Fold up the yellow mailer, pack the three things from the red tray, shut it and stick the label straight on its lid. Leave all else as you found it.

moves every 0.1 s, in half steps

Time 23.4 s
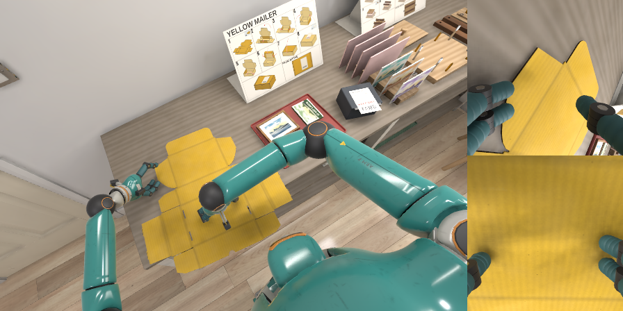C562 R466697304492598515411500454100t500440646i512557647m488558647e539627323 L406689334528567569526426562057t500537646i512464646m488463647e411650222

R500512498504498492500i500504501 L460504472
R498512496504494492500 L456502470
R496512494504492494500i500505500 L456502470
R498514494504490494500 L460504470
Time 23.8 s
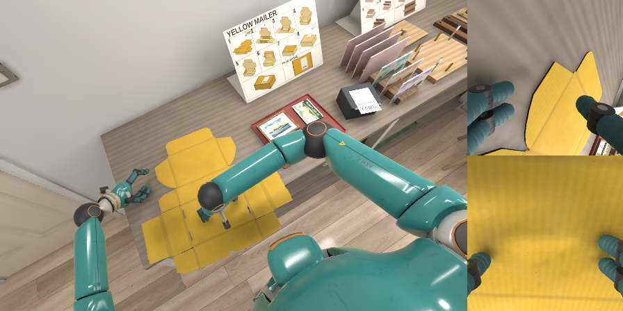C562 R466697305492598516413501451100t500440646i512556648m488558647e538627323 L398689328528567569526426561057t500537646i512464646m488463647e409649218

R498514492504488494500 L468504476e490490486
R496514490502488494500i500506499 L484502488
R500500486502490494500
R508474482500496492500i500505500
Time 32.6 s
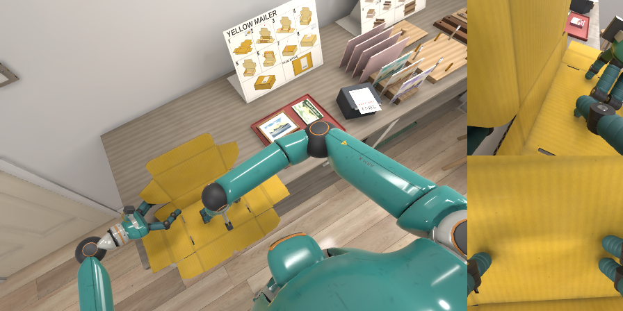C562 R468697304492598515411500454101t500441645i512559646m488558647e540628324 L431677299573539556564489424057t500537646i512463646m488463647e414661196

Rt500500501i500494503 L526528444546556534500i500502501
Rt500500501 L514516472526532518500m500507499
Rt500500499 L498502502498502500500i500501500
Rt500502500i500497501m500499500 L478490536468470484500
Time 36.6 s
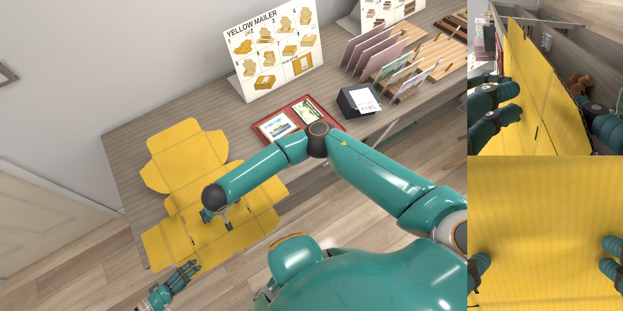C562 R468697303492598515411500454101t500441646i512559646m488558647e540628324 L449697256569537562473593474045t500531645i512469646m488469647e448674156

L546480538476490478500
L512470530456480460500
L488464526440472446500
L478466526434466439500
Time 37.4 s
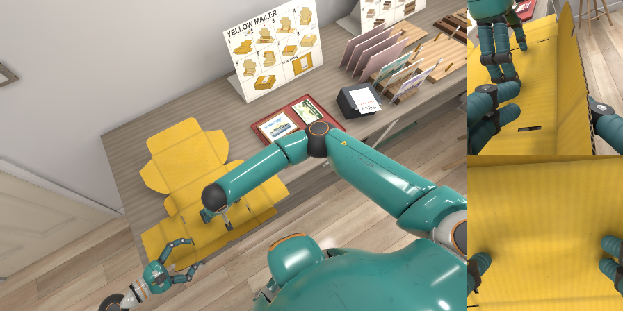C562 R468697303492598515411500454100t500441646i512558646m488558647e540628324 L446687268571538559550531419050t500536646i512469646m488469647e435670164

L468504540434462441500t500490499
L464514550440464446500t500490499
L466516550452472458500
L478512532474484478500t500491498
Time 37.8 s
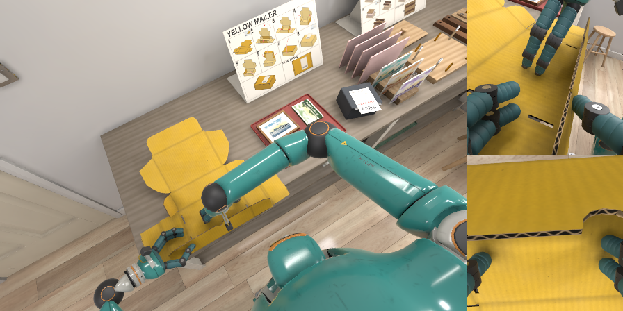C562 R468697304492598515411500454101t500441646i512558647m488558647e540628324 L440689277572537559568479430046t500532646i512469646m488469647e428669172

L496500506500498502500
L516490476530516526500
L526486458550526544500
Ri500491503 L526494452558530552500
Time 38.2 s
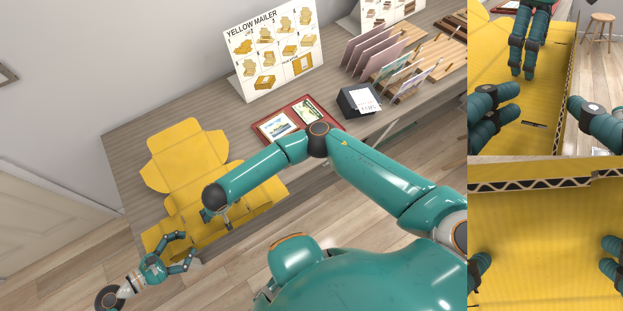C562 R468697304492598515411500454101t500441646i512558647m488558647e540628324 L444687271571537560561511421041t500527645i512469646m488469647e430669168

L520502460552528546500t500497500
L510504478530518526500t500499500
Lt500501500
Ri500491502 Lt500502500
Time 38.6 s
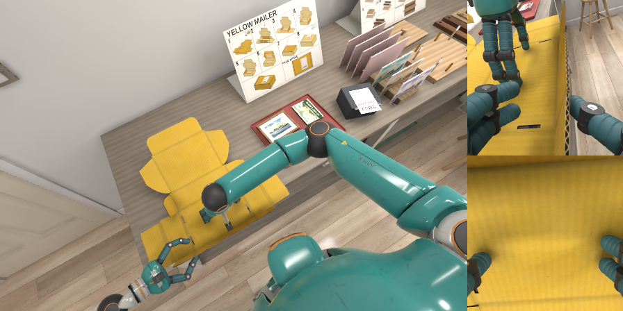C562 R468697304491598515411499454100t500441646i512558647m488558647e540628324 L446687267571537559549535420041t500527645i512469646m488469647e435670164

Lt500502500
Lt500502501
Lt500502501
L476508484506504508500t500502501
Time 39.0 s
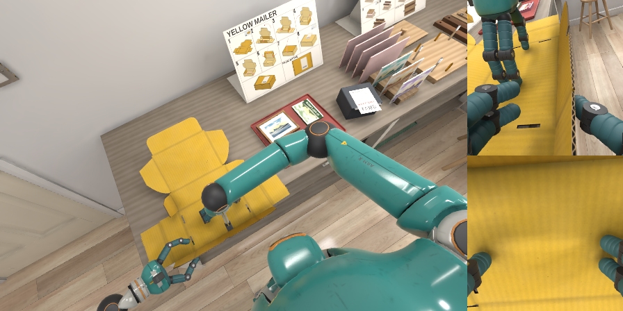C562 R468697304491598515411499454100t500441646i512558647m488558647e540628324 L446687267571538559548536420044t500530646i512469646m488469647e435670164

L442516458516512520500t500502500
Ri500492501 L434512459512514522500t500501500
L450500488500508516500
L464488526482496502500
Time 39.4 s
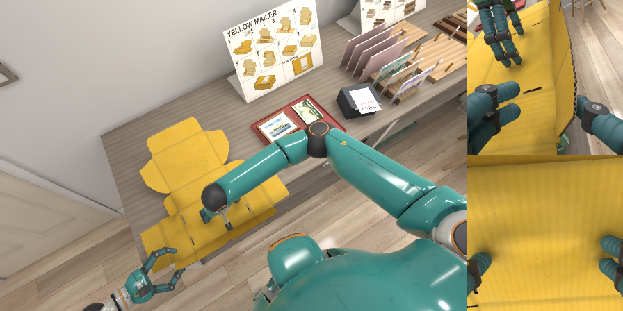C562 R468697304492598515411500454100t500441646i512558646m488558647e540628324 L434689261570544556537545419045t500532646i512469646m488469647e431667163

L470480556468482484500
L483480574460474472500
L503486576460472468500
L530494564466476474500
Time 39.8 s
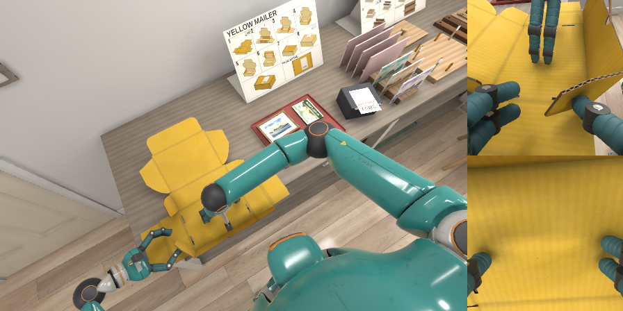C562 R468697304492598515411500454100t500441646i512558646m488558647e540628324 L432686276569547555557512419047t500533646i512469646m488469647e422664174

Ri500492503 L554500544476482480500t500498499
Rt500499500 L570508521486488488500
L574516499494494494500
L556514490t500499500
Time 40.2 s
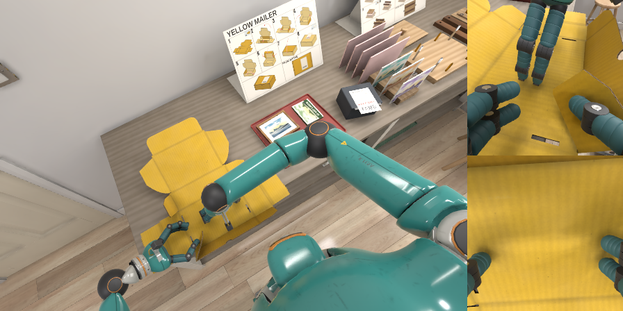C562 R468697304492598515411500454101t500440646i512558646m488558647e540628324 L447687279569547556563500422044t500530645i512469646m488469647e425667174

L526508494
Rt500501500 L480496504t500501501
L434486509
L406480493506504504500
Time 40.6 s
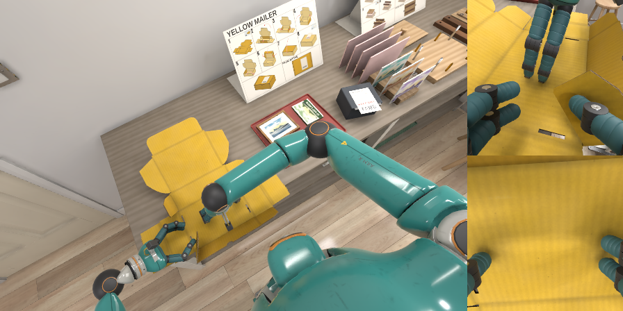C562 R468697304492598515411499454101t500441646i512558647m488558647e540628324 L440686279568547556563501422044t500531646i512469646m488469647e424666175

L400484467516508510500t500499500m500501500
L410492449522506512500t500498500i500501500m500502500
Ri500491502 L428502445524504510500t500493498i500504499m500505499
L452512436524498506500t500495500i500504500m500505500
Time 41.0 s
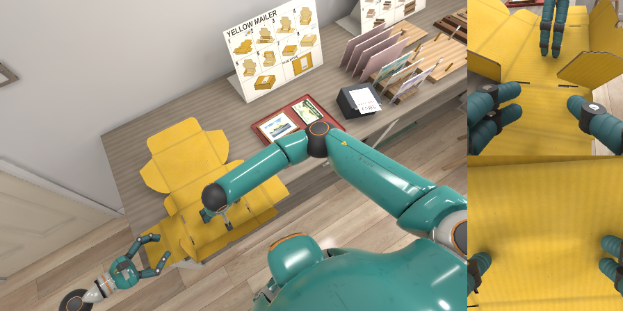C562 R468697304491598515411499454100t500441646i512558646m488558647e540628324 L422684269567542561559518422038t500527645i512471646m488472646e422663171

L477522420522494502500t500496500i500505500m500505500
L497532410520490498500t500497501m500504501
L505536414522488498500t500496500i500505500m500505500
L507548422528484496500t500495500i500510500m500505500
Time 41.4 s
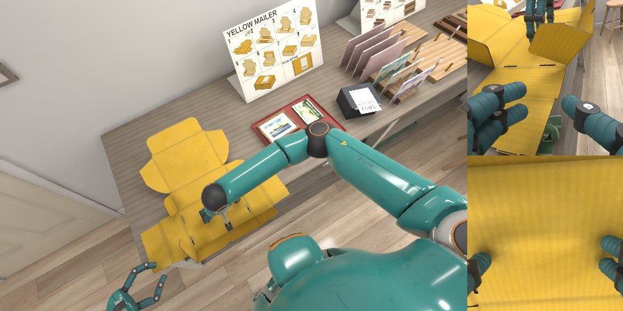C562 R468697304491598515411499454100t500441646i512558646m488558647e540628324 L421691251562530572566530431029t500523645i512476646m488477647e435666157

L507562432536478496500t500495500i500505501m500506500
L504582456532482496500t500495500i500504500m500505500
L500602482518490498500t500496500i500504500m500505500
L490584524t500495499i500505499m500504499
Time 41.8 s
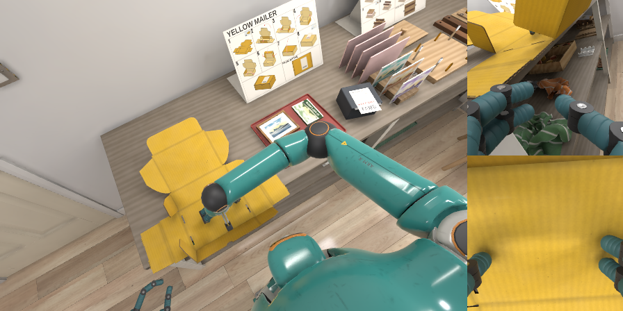C562 R468697304492598515411500454100t500441646i512558646m488558647e540628324 L421708244554514583574540446017t500517645i512482646m488483647e449674157

L480548562500500500500t500489496i500510497m500509497
L480486564498500502500t500498500i500501500m500502500
L488424536494500504500t500494498i500504499m500505499
L502392518492502504500t500505502i500497501m500497501
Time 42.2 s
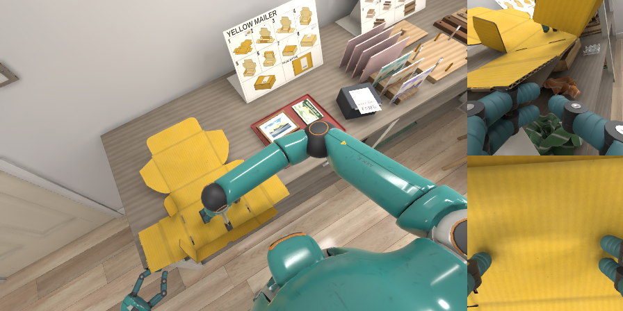C562 R468697304492598515411500454100t500441646i512558646m488558647e540628324 L418701254554516583573540444006t500511644i512488645m488488646e445676163

L516390524496504502500i500498502
L532406536498506498500i500496502m500497501
L548422546498510496500i500496502
Ri500492503 L564446556492516492500
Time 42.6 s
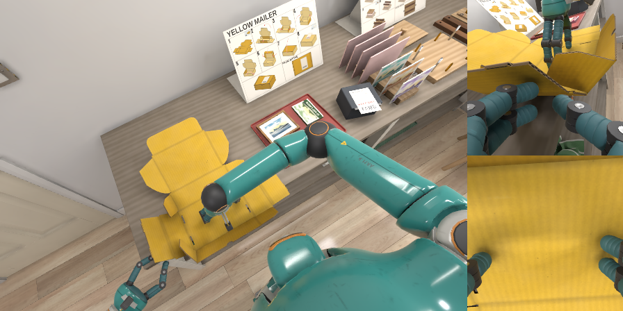C562 R468697304492598515411500454100t500441646i512558646m488558647e540628324 L427682262559518578570537439013t500516645i512486647m488485646e442672159

L574470565486518490500i500497501
L576490565474518494500
L574500563462516504500
L566508555450512518500t500501501i500501500
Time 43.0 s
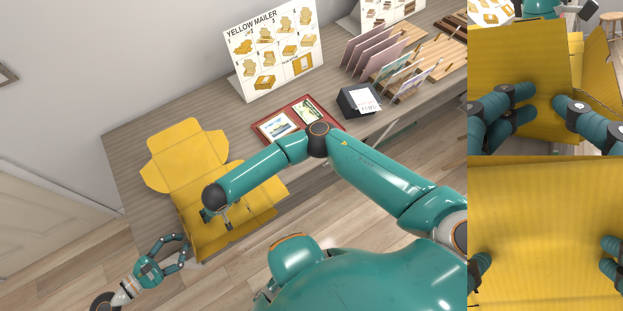C562 R468697304491598515411499454100t500441646i512558647m488558647e540628324 L443681274568535564561521423014t500515645i512483647m488485646e434671166

L558514546444506532500
Ri500492502 L538512530456500530500t500501501
L514506514480498514500i500501499
L484494492504496490500t500502501
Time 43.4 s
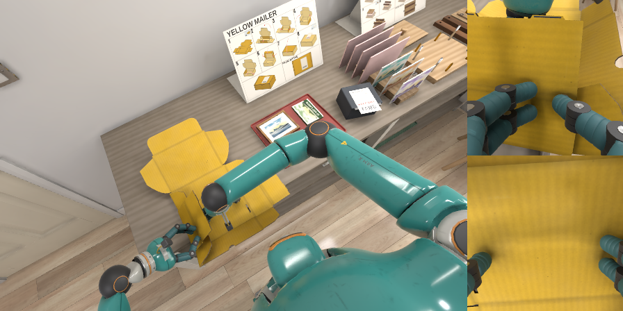C562 R468697304491598515411499454100t500441646i512558647m488558647e540628324 L449683278562560551557511419013t500515645i512485647m488485646e420663175

L454478470526494470500
L426464455528494468500
L408458453518496478500t500502500i500499500m500499500
Ri500492501 L406458461506498488500t500502500
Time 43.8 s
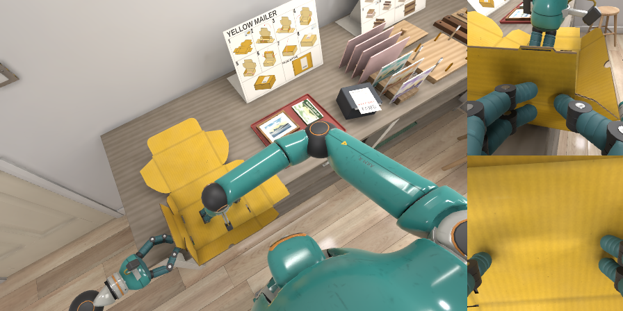C562 R468697304491598515411499454100t500441646i512558647m488558647e540628324 L433674270569539561562512423015t500517646i512485646m488485646e425663167

L412460471498500492500t500501500
L426462479496500494500t500503500i500496500m500496500
L444464486494498496500t500500499i500499500m500499500
L462468492492496496500t500506499i500493500m500493500
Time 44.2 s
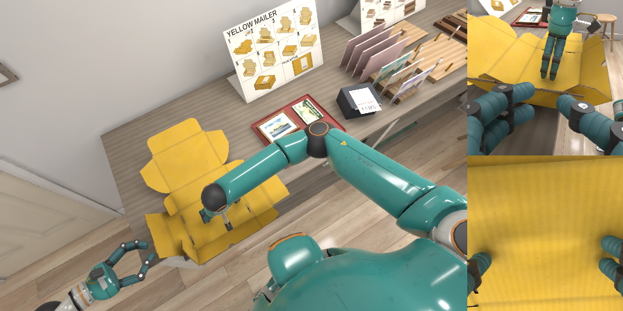C562 R468697304492598515411500454100t500441646i512558646m488558647e540628324 L419666265570539560563507423019t500519645i512483646m488483646e418657167

Rt500499500 L474470498490496498500t500505500
L484480500
hold
Ri500492503 L498500502498500500500
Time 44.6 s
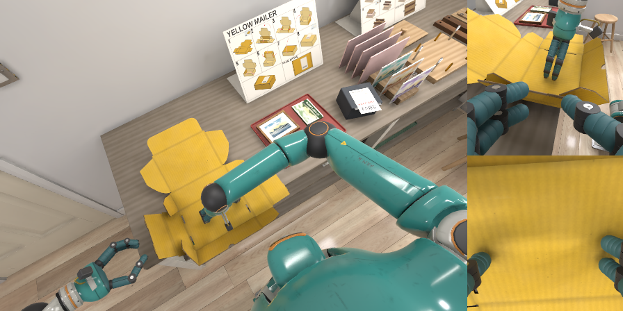C562 R468697304492598515411500454101t500441646i512558646m488558647e540628324 L416663265569540560564504424029t500524646i512477646m488477647e416653168

hold
Lt500501500m500499500
L492494516496494498500t500504500i500496500m500496500
L482480538490488498500t500501500i500499500m500499500
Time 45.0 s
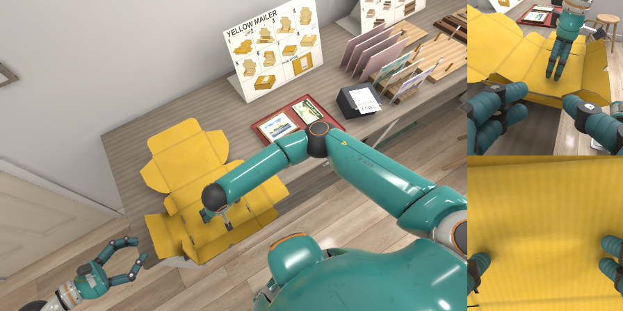C562 R468697304492598515411500454101t500440646i512558647m488558647e540628324 L415662267568542561566501425033t500526646i512475646m488475647e415653168

L476472548484484500500t500507500i500493500m500493500
L480472544484486502500t500503500i500498500m500498500
Rt500501500 L488480532484490504500t500509500i500491500m500491500
L496488520486494508500t500503500i500497500m500497500
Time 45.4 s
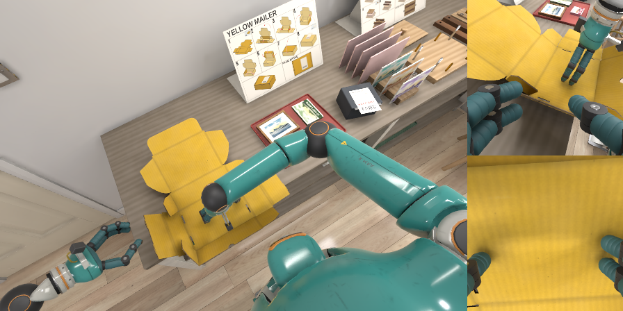C562 R468697304492598515411500454101t500441646i512558647m488558647e540628324 L412657275561551561573494432045t500532646i512470647m488470647e409647174

L508494514486500512500t500508500i500492500m500492500
Ri500491502 L520498510486504514500t500503500i500497500m500497500
L536500510486508518500t500508500i500491500m500492500
L548498512484512520500t500504500i500496500m500496500
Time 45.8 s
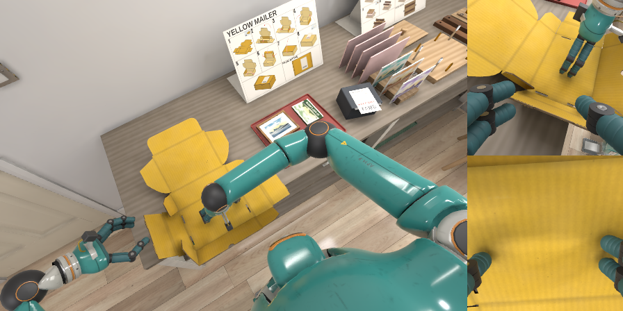C562 R468697304492598515411499454100t500441646i512558646m488558647e540628324 L418656277556564553571496429058t500538646i512463647m488464647e405641177

L562500514484516524500t500508500i500492500m500492500
L576502513484520526500t500503500i500497500m500497500
R508492502 L590506509484524530500t500508500i500492500m500492500
R512450506 L602508505484530532500t500505500i500497500m500497500
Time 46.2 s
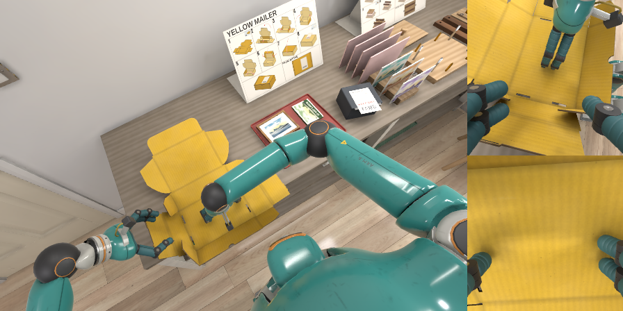C562 R469695304494599516411502454098t500441646i512553648m488558647e540627324 L435658278548580536559501419071t500545646i512457647m488457647e401634185

R510426510500500492500t500502500i500499500m500499500 L612508499486536534500t500508500i500491500m500491500
R514438516492502490500t500506500i500501499m500496500 L624512493486540536500t500506500i500497500m500497500
R520460526476504494500t500503500 L604516491484530534500t500508500i500491500m500491500
R522464542460506502500t500504500i500499499m500495500e558494530 L566512495480510530500t500507500i500496500m500495500
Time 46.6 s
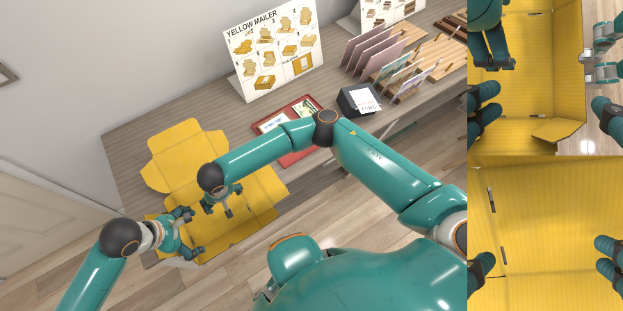C562 R472683308497600504410500456092t500445646i512552647m488555647e543621327 L457661276531594516538504408086t500553646i512450647m488450647e399632206

R528464554454508520500t500503500i500497499m500496500e598508541 L538516496480496528500t500506500i500492500m500491500
R534462560458510544500t500504500i500496499m500495500e640526543 L530522498484492526500t500507500
R542468564470514560500t500509500i500496500m500490500 L526530498486492524500i500493500m500493500e512490564
R543474568486518564500t500509500i500495500m500495500 L522536500488492520500t500507500i500494500m500494500e510480556
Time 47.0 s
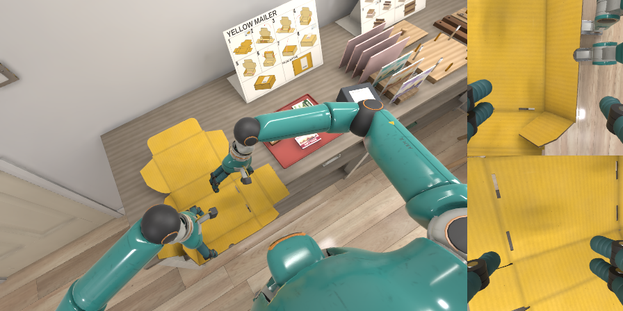C562 R479675321464591481415459468079t500452646i512548647m488547647e570625335 L462666275511599506543501410101t500560646i512443647m488442647e401630223

R541492578494518556500t500509500i500495500m500495500 L516542500490494516500i500493500m500494500e512492544
R539518592492516542500t500506500i500494500m500495500 L512550500492496514500t500506500i500493500m500493500e514504534
R535538606490512534500t500505500i500495500 L506552504494498510500t500505500i500493500m500494500e512510520
R531558610490510530500t500505500i500495500m500495500 L502556506496498506500t500508500i500490500m500490500e510520508
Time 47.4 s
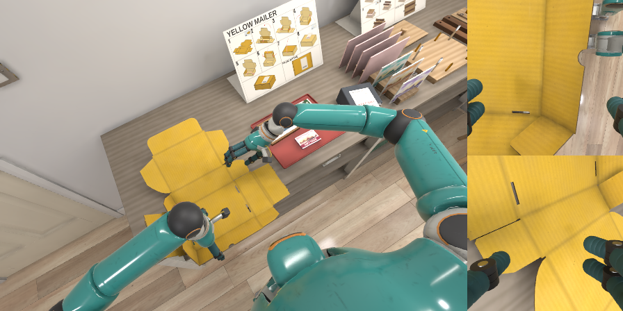C562 R487679341436575481428433479066t500459646i512542647m488543647e595634332 L464676276502600501545500411117t500568646i512434647m488434647e404629230

R517570588490506530500t500504500i500495500m500495500 L500574504
R496570554492502532500i500495500m500495500 L500596500
R486550524496502524500t500501500i500499500m500499500 L498592498500500500500
R492524506498502512500t500505500i500497500m500497500 L500570498
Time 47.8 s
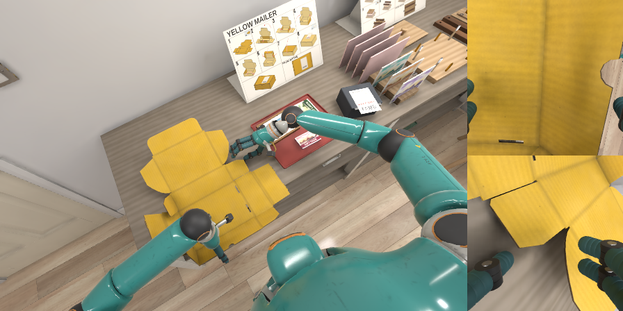C562 R487691351423560479442420484059t500462646i512538647m488538647e596648326 L464694276501600500546500411126t500573646i512427647m488427647e406638227

R482502490500500506500t500501500i500499500m500499500 L500544500
R460498474498498506500t500503500i500497500m500497500 L500530500
R462480458496496512500t500498500i500499500m500498500 L500516500
R490452450496496516500 L500512498m500501500
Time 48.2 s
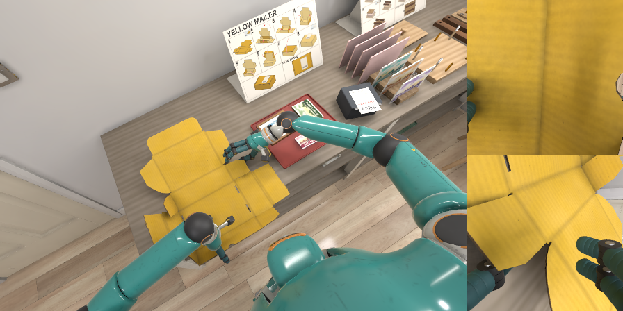C562 R481687345419554477448416485056t500464646i512536647m488536647e593650324 L464698276501600502546502411126t500573646i512427647m488427647e407641226

R500440444496496514500
R486444438t500499500 Li500501500
R464460442498498502500e492484512 Lm500502500
R450480454e470488512
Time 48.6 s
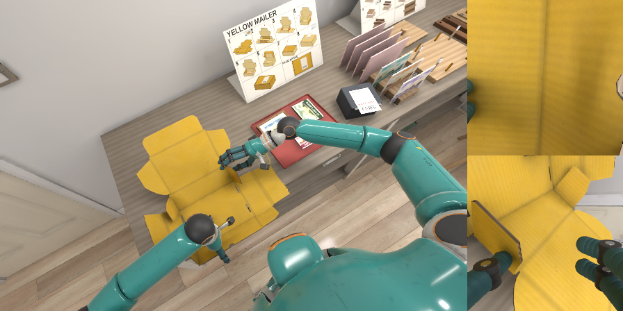C562 R477677333417550475452413485059t500461646i512536647m488536647e597649325 L464699276500600503546503411126t500573646i512427646m488427646e407642226

R488492476492502500500t500502500 Li500502500
R554498500480506498500t500503500 Lm500503501
R598504503472508498500
R604506487470508496500
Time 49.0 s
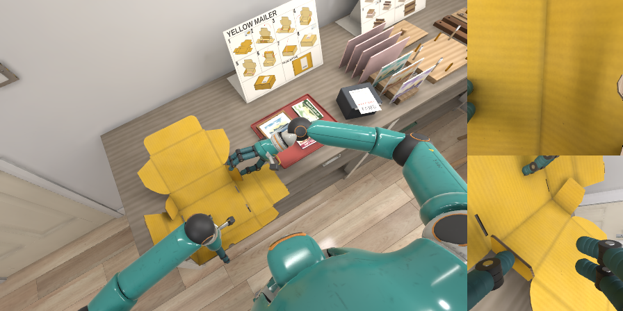C562 R488677330416547471451413501056t500463646i512536647m488536647e605649322 L464699276500600503546503411126t500573646i512427646m488427646e407642226

R596510461472508496500
R593514435472510494500t500499500e598486457 Li500502501m500503502
R587522417472510494500e594484453
R579528409470508494500e584488447 Lm500504502
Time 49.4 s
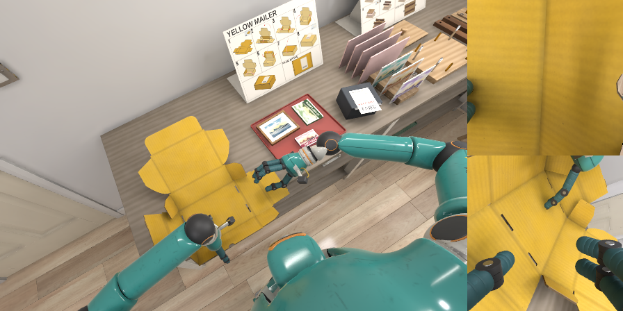C562 R508680315416544468448417522056t500463646i512536647m488536647e625646313 L464699276500600503546503411126t500573646i512427646m488426646e407642226

R567540413468508494500
R557550422468508494500
R519546434476504496500 Li500503502m500504502
R464524446488500498500
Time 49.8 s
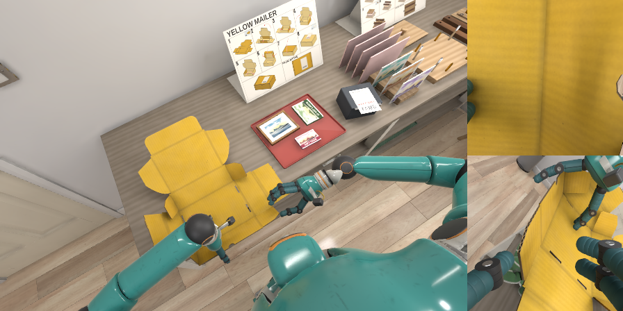C562 R515689299416540464447425540057t500463646i512536647m488536647e636648302 L464699276500600503546503411126t500573646i512427646m488427646e407642226

R440494480484504490500 Lm500505502
R448468520466512476500 Li500503501
R450458542464512476500 Lm500505502
R440460542t500501500 Lm500505502
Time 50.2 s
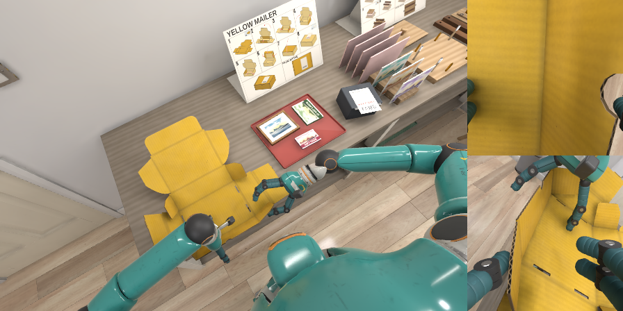C562 R503683302419543462442442557058t500461646i512536647m488536647e625647312 L464698276500600503546503411126t500573646i512428647m488427647e407641226

R428468521
R420478495500500500500t500503500e428502539
R444490492494506498500t500503499
R492500510488512498500t500504499
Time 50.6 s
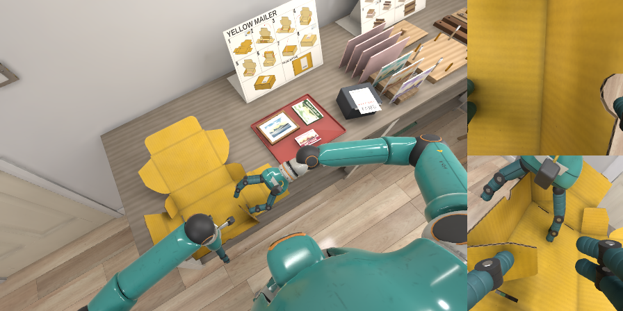C562 R490679303418543462443444560056t500463645i512536647m488536647e612647320 L464698276500600503546503411126t500573646i512428647m488427647e407642226

R544510536480522496500
R584514559472530494500 Lm500505502
R576510549476524496500t500500501
R538506524t500499501
